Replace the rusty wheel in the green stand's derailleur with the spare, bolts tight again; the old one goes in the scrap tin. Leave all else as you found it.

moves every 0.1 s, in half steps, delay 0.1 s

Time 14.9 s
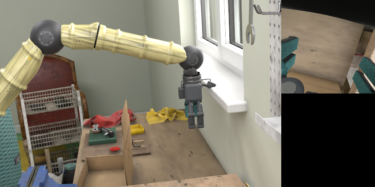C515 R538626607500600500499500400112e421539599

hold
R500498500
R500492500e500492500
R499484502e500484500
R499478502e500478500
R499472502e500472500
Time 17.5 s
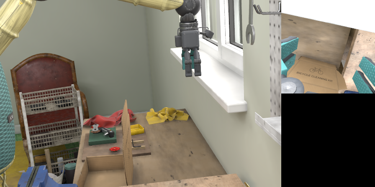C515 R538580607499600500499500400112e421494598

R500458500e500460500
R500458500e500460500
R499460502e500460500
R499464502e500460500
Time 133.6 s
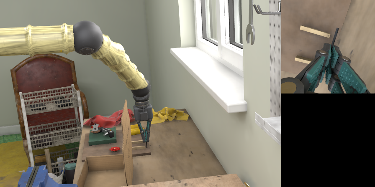C515 R491670699501600501600499508003e450543609

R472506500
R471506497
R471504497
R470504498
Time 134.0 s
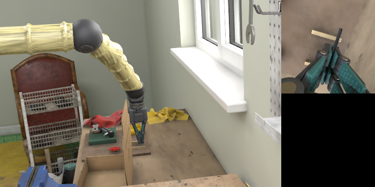C515 R485671699501600500600499508002e450541608

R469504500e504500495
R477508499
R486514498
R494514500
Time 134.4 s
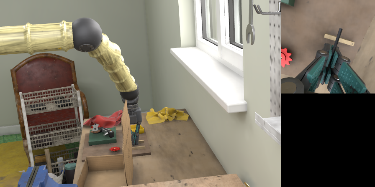C515 R479672698501600500600499508002e450540607

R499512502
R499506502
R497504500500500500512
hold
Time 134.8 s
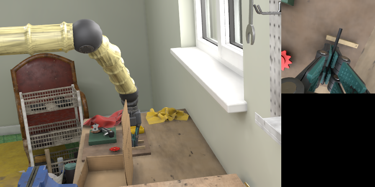C515 R478674698501600500600499508002e450542608

hold
hold
R500496500
hold
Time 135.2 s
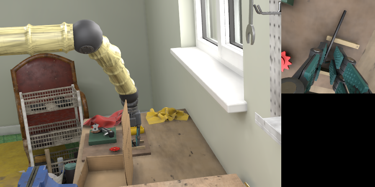C515 R478675698500600500600500508018e450542609

hold
hold
R500500500
R500498500500500500482
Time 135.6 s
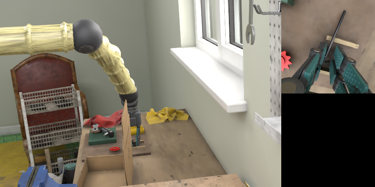C515 R478675698500600500600500508018e450542608

hold
hold
R500500500
hold
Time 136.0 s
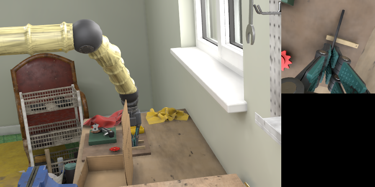C515 R478675698500600500600500508003e450542608

R497496500
R494494500
R486494501
R476496498
R469496497
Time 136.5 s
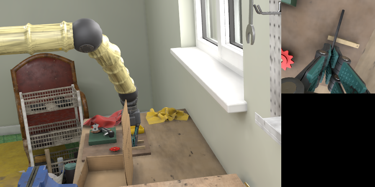C515 R477674698500600500600500508003e450541608

R466498500e501494493
R470502501
R477506499
R487504500
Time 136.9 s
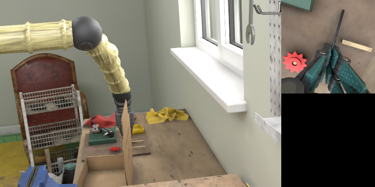C515 R470674698501600500600499508003e450539607

R494502500
R497502500
R499500502500500500510
R500500500500500500503
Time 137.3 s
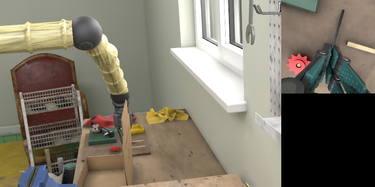C515 R468675698500600500600500508003e450539607

R500500500
R499498502497500500500
R498498506493500499500
R499498510488500498500
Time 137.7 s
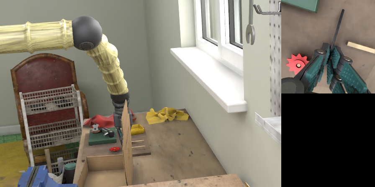C515 R468675698500600500600500508008e450539608

R500496513486500498500
R499494517483500499500
R499494517480500499500
R497494519477500499500e491508558
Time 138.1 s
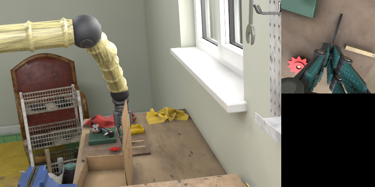C515 R468674700501599489600499508008e449538617

R497494519479500498500e488508558
R497496516481500497500
R498494514483500499500
R499496510487500500500
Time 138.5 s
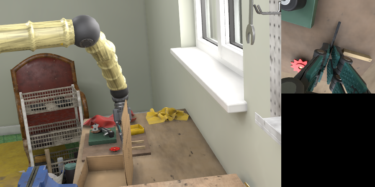C515 R468673704503597474600499508008e446539629

R501496508493500499500
R500498503496500499500
hold
hold
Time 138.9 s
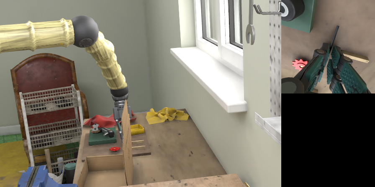C515 R468672706503595467600500508008e445540635

R497500500500500500492
hold
R500500500
hold
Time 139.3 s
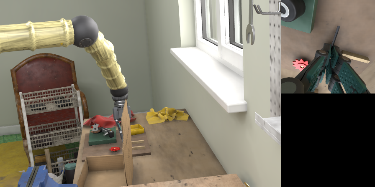C515 R467672706503594467600500508004e445540635

hold
R500494500504500501500
R500486500508500499500
R506478500513500500500
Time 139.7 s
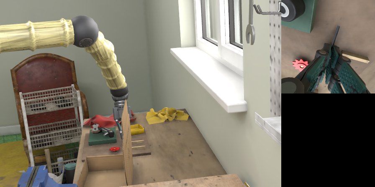C515 R468672706503595468600500508003e445540634

R513472498519500503500
R531474492521500502500e516490435
R550480485520500501500e515500436
R564486481517500501500e511506444
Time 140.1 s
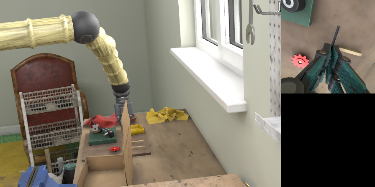C515 R471667705502598480600499508003e448536624

R568488482517500501500
R565490482517500501500
R565488482517500499500
R547500485513500500500
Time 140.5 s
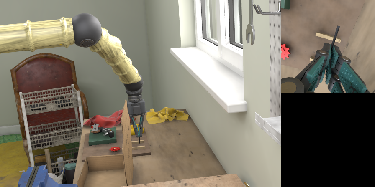C515 R486664701501600493600500508003e450537613

R528512492507500501500
R513518498503500500500
R504514501501500498500e500516497
R499506502
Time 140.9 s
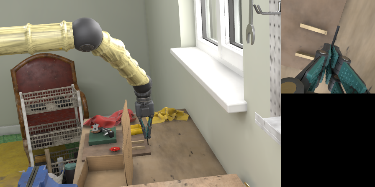C515 R493666699500600500600500508003e450541609

hold
hold
hold
hold
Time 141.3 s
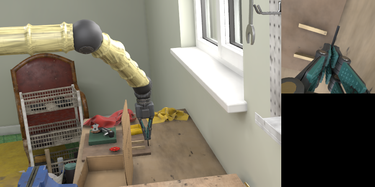C515 R493667699501600500600499508003e450542609

hold
hold
R497498500
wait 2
R493506499
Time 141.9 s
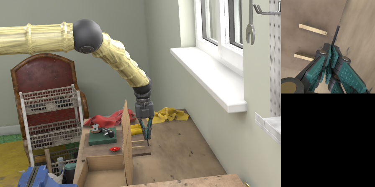C515 R493667699501600500600499508003e450542609

R484512500
R477510499
R474504499
R473504498
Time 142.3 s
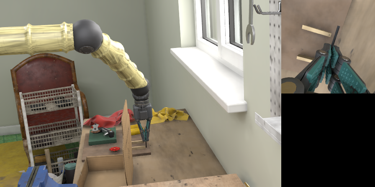C515 R490669699501600500600499508003e450542609

R469508497
R469506497
R469504500
R470504498e501500493
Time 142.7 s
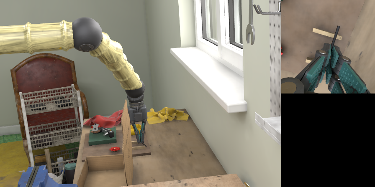C515 R484670698501600500600499508004e450540608

R470504498
R477508499
R486512501
R493516499
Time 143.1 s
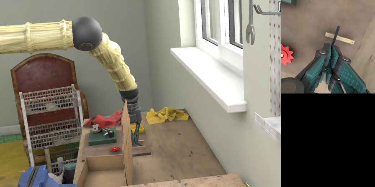C515 R479671698501600500600499508004e450539607

R497516500
R500512500
hold
hold
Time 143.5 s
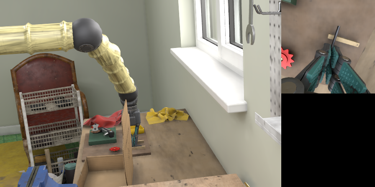C515 R478674698501600500600499508004e450541608

hold
hold
R500500500500500500512
hold
hold
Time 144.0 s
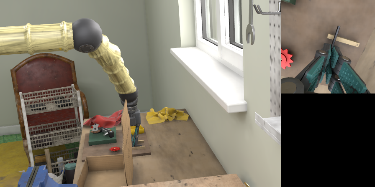C515 R478674698501600500600499508010e450541608

hold
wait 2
R498490499
R497478500500500500532
R489460509e501478493
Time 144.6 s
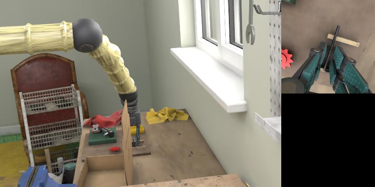C515 R478674698500600500600500508018e450540608

R478444520e500466494
R460436532e498456506
R445436543e496454517
R436442554e495462527
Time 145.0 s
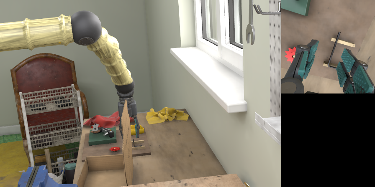C515 R473663701501600501600499508050e450533607

R430454561e493468539
R422472565e490476555
R418480572e488484563
R411484577e486488569
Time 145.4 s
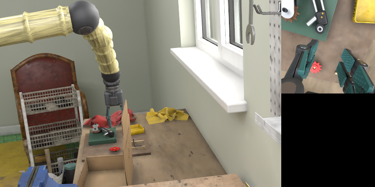C515 R457653714501600500600499508050e449526616

R410486578e483490572
R418488572e483496567
R429492563e483498557
R448494543e487498544
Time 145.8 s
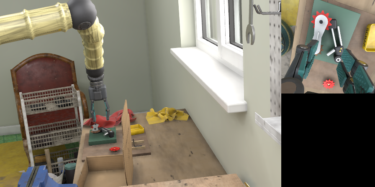C515 R438650730501600500600499508050e445524631

R468496525e492500525
R485496511e497500510
hold
R500500500
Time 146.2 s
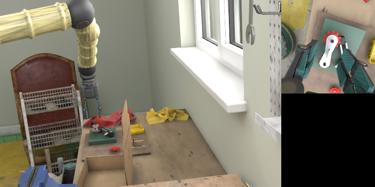C515 R430649737501600500600499508050e443523638

hold
hold
hold
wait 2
R500500500
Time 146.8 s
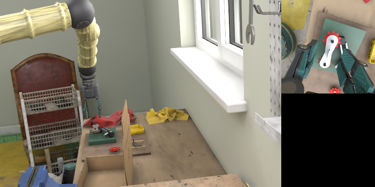C515 R430649737500600500600500508050e443523638

hold
R500500500
hold
R501508496500500500466
R502520491
R505532488
R506544487
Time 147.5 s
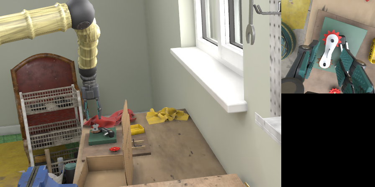C515 R431651736500600500600500508036e443524638

R503542490e503526500
R502528494e503524500
R501514498
hold
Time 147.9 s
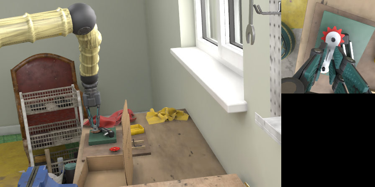C515 R432659734500600500600500508016e443529638

hold
R499500502500500500484
R500500500
hold
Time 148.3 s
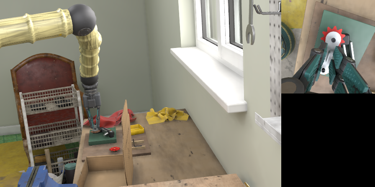C515 R432660733500600500600500508012e443530638

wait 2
R499498502
R499496502
R500492500
R498492499
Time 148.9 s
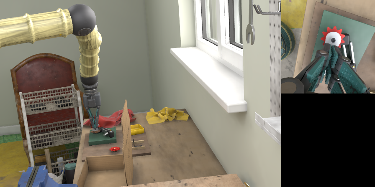C515 R432659734500600500600500508003e443530638

hold
hold
hold
R500492500
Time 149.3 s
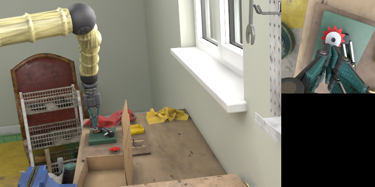C515 R431659733500600500600500508003e443529638

R503484503500498500500
R512480513500482500500
R525482526500464500500e499508504
R540488542500442500500e498526512
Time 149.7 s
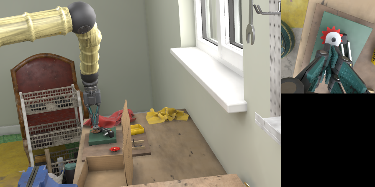C515 R433656735500600500599500514003e443528638

R548498551500428500500e494534526
R550506553500430500500e490534533
R548514549501438498500e490542533
R540530542501456498500
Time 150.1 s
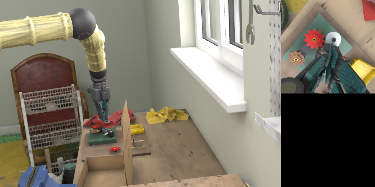C515 R442655745499600500581501558003e442534642

R533548533501474498500
R520548520501486498500
R509538511
R502526504
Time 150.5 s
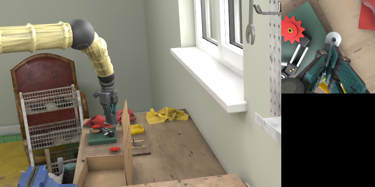C515 R450664752499600500565501576003e439544649

R499516502e499518502
R500510500
hold
R500500500
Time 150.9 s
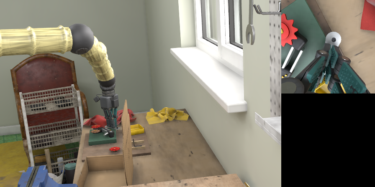C515 R450668752500600500565500576003e438548650

R497500500500500500510
hold
hold
hold
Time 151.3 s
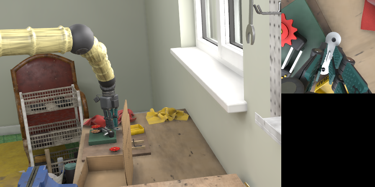C515 R450668753500600500565500576017e438548650

hold
hold
R500490500
R498480499500500500540
R492462491500500500540
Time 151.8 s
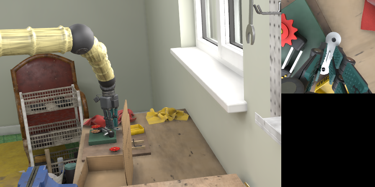C515 R450668753500600500565500576016e438548650

R483450480500504500540
R471446463500518500525
R460456448500532500500e519446450
R455470433500552500500e518452447
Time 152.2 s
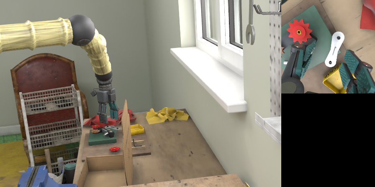C515 R446658748500600501570499572062e441538645

R451482425499568502500e516454448
R456488426499572502500e513460451
R459494431499568502500e509466458
R470498449499550502500e506474468
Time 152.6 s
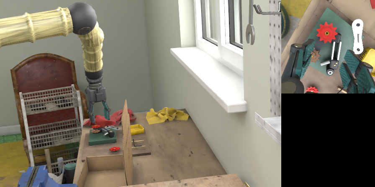C515 R437653733501600501594499534062e445527633

R482498469499530502500e504488480
R490500487499514502500e502498491
hold
hold
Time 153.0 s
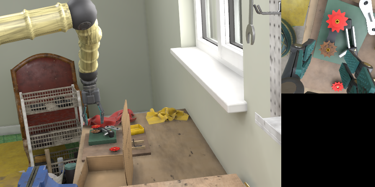C515 R432653725500600501600500508062e446524628

R500514500
R500528500
R500540500
R500544500
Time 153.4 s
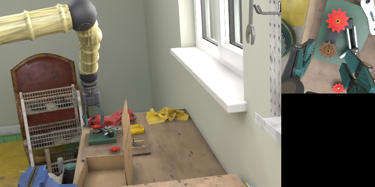C515 R432656725500600500600500508062e445525630

R498534499498500499500e499524510
R500518500
R497508500
hold
